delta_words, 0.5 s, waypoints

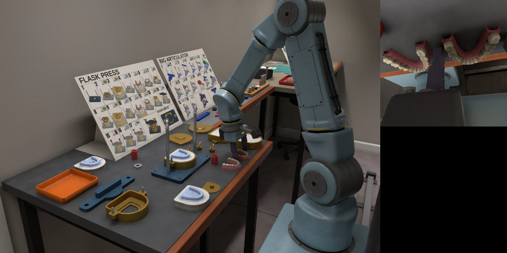R 151 463 965, 15 98 -9, 53 0 85, 70. Camera 483, 0 35 94, 100 0 0

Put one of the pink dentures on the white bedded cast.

R right 1 down 5 away 1 close 51
